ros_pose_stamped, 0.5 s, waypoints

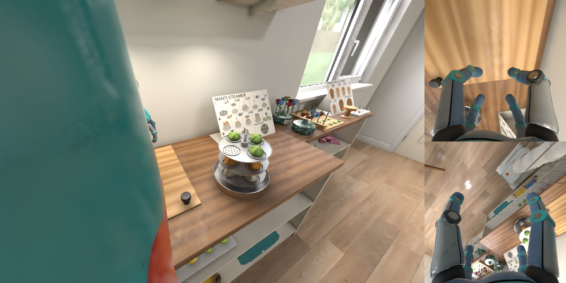R 412 -73 550, 0 0 -100, 0 100 0, 126, tips 0 -73 123, 72 0 123, 0 72 123, -72 0 123. L 136 638 182, 9 6 -99, -61 80 0, 61, tips 0 37 123, 37 0 123, 0 -37 123, -37 0 123. Base. Head 60 32. Camera 120 78 472, 42 74 -53, 87 -50 0
right_pose: {position: {x: 0.4116, y: -0.0735, z: 0.5503}, orientation: {x: 0.000, y: -1.000, z: 0.000, w: 0.001}}
right_gripper: {position: 0.1261}
right_thumb: {thumb_x: 0.0000, thumb_y: -0.0726, thumb_z: 0.1232}
right_index: {index_x: 0.0724, index_y: 0.0000, index_z: 0.1233}
right_middle: {middle_x: 0.0000, middle_y: 0.0724, middle_z: 0.1233}
right_ring: {ring_x: -0.0724, ring_y: 0.0000, ring_z: 0.1233}
left_pose: {position: {x: 0.1358, y: 0.6380, z: 0.1816}, orientation: {x: -0.319, y: 0.946, z: 0.015, w: 0.052}}
left_gripper: {position: 0.0605}
left_thumb: {thumb_x: 0.0000, thumb_y: 0.0370, thumb_z: 0.1231}
left_index: {index_x: 0.0371, index_y: 0.0000, index_z: 0.1229}
left_middle: {middle_x: 0.0000, middle_y: -0.0370, middle_z: 0.1233}
left_ring: {ring_x: -0.0368, ring_y: 0.0000, ring_z: 0.1234}
base: {forward: 0.0000, left: 0.0000, turn_left: 0.000}
head: {pan: 1.048, tilt: 0.557}

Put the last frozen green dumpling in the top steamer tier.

right_pose: {position: {x: 0.4117, y: -0.0735, z: 0.5503}, orientation: {x: 0.000, y: -1.000, z: 0.000, w: 0.001}}
left_pose: {position: {x: -0.0470, y: 0.6955, z: 0.1438}, orientation: {x: -0.338, y: 0.939, z: 0.050, w: 0.042}}
left_thumb: {thumb_x: 0.0000, thumb_y: 0.0371, thumb_z: 0.1231}
left_index: {index_x: 0.0374, index_y: 0.0000, index_z: 0.1229}
left_middle: {middle_x: 0.0000, middle_y: -0.0371, middle_z: 0.1232}
left_ring: {ring_x: -0.0369, ring_y: 0.0000, ring_z: 0.1234}
base: {forward: -0.0001, left: 0.0000, turn_left: 0.000}
head: {pan: 1.046, tilt: 0.558}
